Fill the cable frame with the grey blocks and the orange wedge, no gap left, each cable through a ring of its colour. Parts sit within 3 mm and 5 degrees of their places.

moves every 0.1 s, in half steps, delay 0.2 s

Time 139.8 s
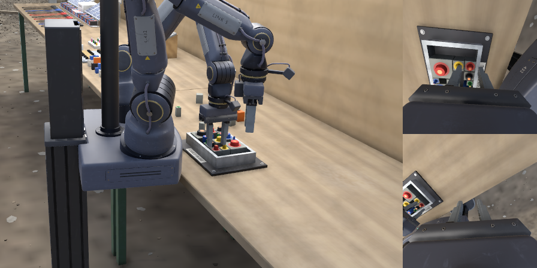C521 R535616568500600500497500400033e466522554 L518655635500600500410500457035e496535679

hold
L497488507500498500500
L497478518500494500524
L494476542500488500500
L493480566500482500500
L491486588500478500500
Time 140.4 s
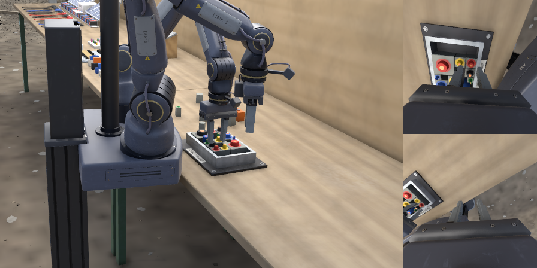C521 R535616567500600500497500400033e466522554 L518652639500600500412500453041e492533683

L490492604500476500500
L489496608500474500500
L489498608500474500500
L489500610500474500500
L491500608502474500500
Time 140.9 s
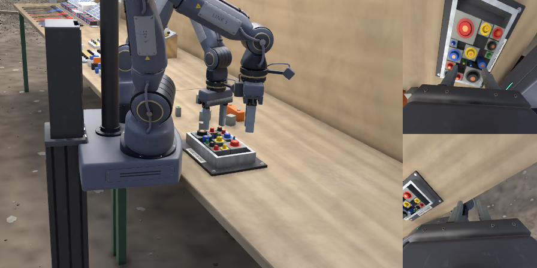C521 R535616568500600500497500400033e466522554 L516650667500600499425500433057e480529700

L491498610502472500500
L489498608500474500500
L489500610500474500500
L492500606502474500500
L493498609502472498500
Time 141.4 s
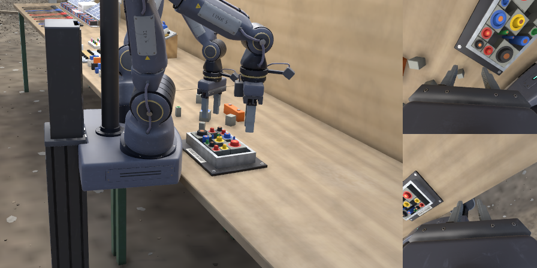C521 R535616568500600500497500400033e466522554 L513650693500600499442499418057e471528709

L491498608502474498500
L491500610500474500500
L492504606500474500500
L492512596502476500500
L493520578502480500500
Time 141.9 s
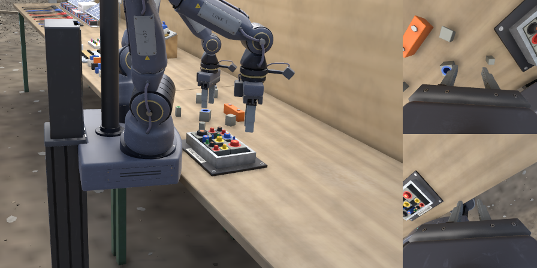C521 R535616568500600500497500400033e466522554 L511650726500600499467499406057e463530718

L493526558500486500500
L495528536500492500500
L497522516
L499514504
L498506500
